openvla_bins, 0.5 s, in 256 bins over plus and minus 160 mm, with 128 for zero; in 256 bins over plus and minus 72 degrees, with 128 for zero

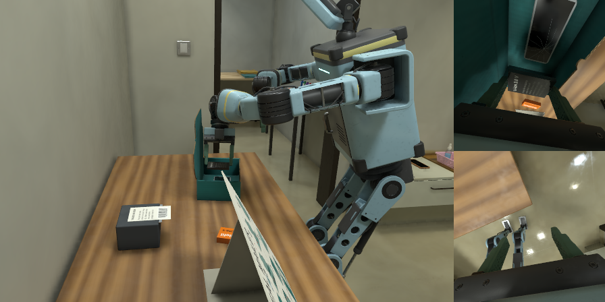R 172 -113 1630, 5 95 32, 3 -32 95, 79. L -30 40 1218, -4 99 -13, 100 3 -2, 77. Base. Camera 1333, 2 -94 -33

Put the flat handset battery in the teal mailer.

128 128 128 128 128 128 182 124 161 139 128 128 128 172 128 128 128
